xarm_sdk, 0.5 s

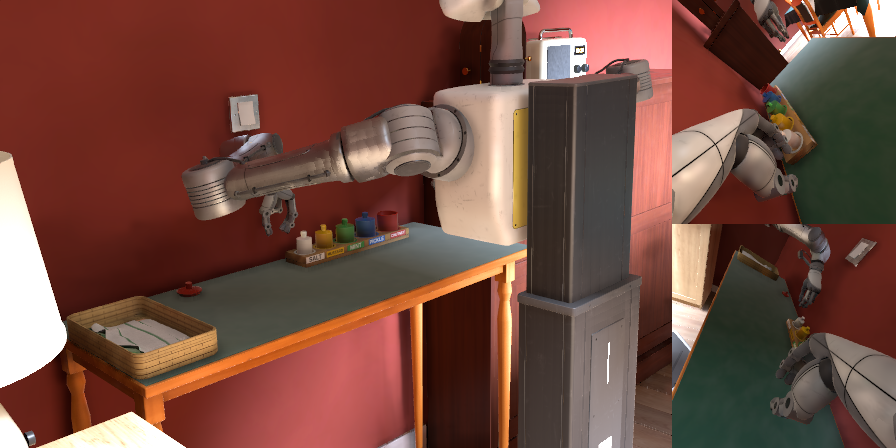R 461 -331 147, 0 0 -100, 50 87 0, 28, tips 15 28 134, 25 73 135, 7 73 135, -11 43 71. L 671 97 110, 16 -1 -99, 0 100 -1, 31, tips 15 -27 134, 25 -74 135, 7 -74 135, -11 -44 71. Base. Camera -876 1260 596, 73 -64 -24, -67 -74 -4
right.set_servo_cartesian([460.5, -331.4, 146.9, 180.0, -0.1, 150.1])
right.set_gripper_position(232)
right.move_thumb(14.9, 28.5, 134.3)
right.move_index(25.4, 73.0, 135.1)
right.move_middle(6.6, 73.0, 135.2)
right.move_ring(-10.6, 43.2, 71.0)
left.set_servo_cartesian([670.9, 97.5, 109.6, -179.6, 9.3, 179.9])
left.set_gripper_position(254)
left.move_thumb(14.7, -27.2, 133.8)
left.move_index(25.4, -74.3, 135.1)
left.move_middle(6.7, -74.3, 135.4)
left.move_ring(-10.7, -43.6, 71.4)
base.move(0.0, 0.0, 0.0)

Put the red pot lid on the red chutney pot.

right.set_servo_cartesian([460.4, -331.6, 146.9, 180.0, 0.0, 150.1])
right.move_thumb(15.1, 28.6, 134.3)
right.move_index(26.1, 73.7, 135.1)
right.move_middle(6.6, 72.9, 135.2)
right.move_ring(-10.6, 43.1, 71.0)
left.set_servo_cartesian([680.8, 204.3, 89.0, -179.9, 8.0, 179.9])
left.set_gripper_position(265)
left.move_thumb(14.9, -27.0, 133.8)
left.move_index(25.4, -73.8, 135.1)
left.move_middle(6.7, -75.3, 135.4)
left.move_ring(-10.7, -43.6, 71.5)
base.move(0.0, 0.1, 0.0)
